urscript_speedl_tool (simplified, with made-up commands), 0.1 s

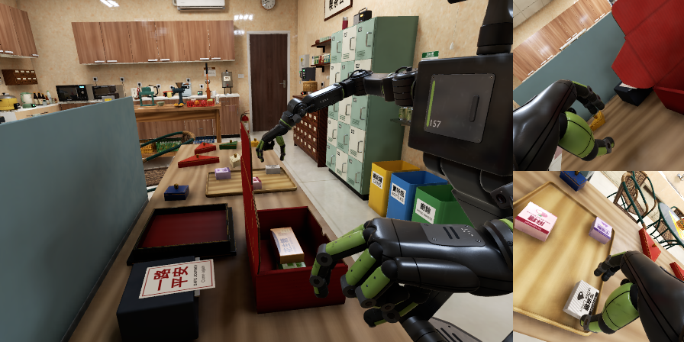R 53 320 1144, 0 100 -1, -100 0 -5, 65, tips 15 7 125, 24 87 126, 6 86 125, -10 40 66, -21 39 60. L 93 228 252, -51 85 15, 82 53 -22, 46, tips 15 -16 124, 24 -77 125, 7 -78 125, -10 -40 66, -21 -39 60. Base. Camera 1187, -1 31 95, 100 3 0

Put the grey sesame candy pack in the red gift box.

right: speedl(in_tool([-0.008, 0.000, 0.104, -0.06, 0.04, 0.11]), a=5)
right: rq_move(83)
right: set_thumb([0.000, 0.000, 0.000])
right: set_index([0.000, 0.000, 0.000])
right: set_middle([0.000, 0.000, 0.000])
right: set_ring([0.000, 0.000, 0.000])
right: set_little([0.000, 0.000, 0.000])
left: speedl(in_tool([0.000, 0.000, 0.000, 0.00, 0.00, 0.00]), a=5)
left: rq_move(134)
left: set_thumb([0.000, 0.000, 0.000])
left: set_index([0.000, 0.000, 0.000])
left: set_middle([0.000, 0.000, 0.000])
left: set_ring([0.000, 0.000, 0.000])
left: set_little([0.000, 0.000, 0.000])
set_base([0.000, 0.000, 0.00])
